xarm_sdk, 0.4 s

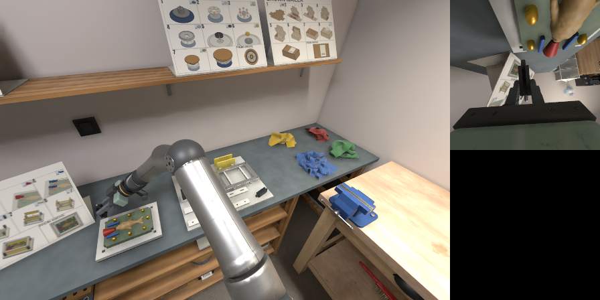R 616 395 979, 2 86 -51, -100 2 0, 21. Base. Camera 12 114 1604, 73 -33 -60, -41 -91 0
arm.set_servo_cartesian([616.3, 394.6, 978.6, 179.5, 59.3, -91.6])
arm.set_gripper_position(163)
base.move(0.0, 0.0, 0.0)

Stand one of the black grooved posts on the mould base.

arm.set_servo_cartesian([618.8, 405.9, 952.2, 179.8, 61.7, -90.7])
arm.set_gripper_position(0)
base.move(0.0, 0.1, 0.0)
